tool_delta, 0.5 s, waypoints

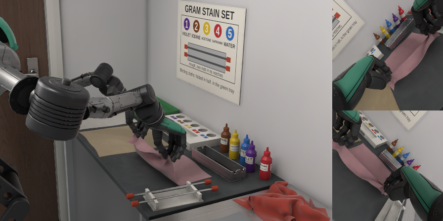R 7 490 1110, 0 100 1, 75 -1 66, 0, tips 17 48 120, 20 60 126, 4 54 124, -12 51 122, -27 53 109. L -82 491 1276, 1 100 1, -97 1 -23, 0, tips 16 -49 121, 22 -58 126, 4 -55 124, -12 -51 122, -28 -54 109. Base. Camera 1422, 0 31 95, 100 -1 0

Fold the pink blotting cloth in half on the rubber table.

R495521491500500500500t503522488i500479492m500494497r500501500l500500500 L495479492500500500500t503478487i498519492m500505497r500500500l500499500 B500500500
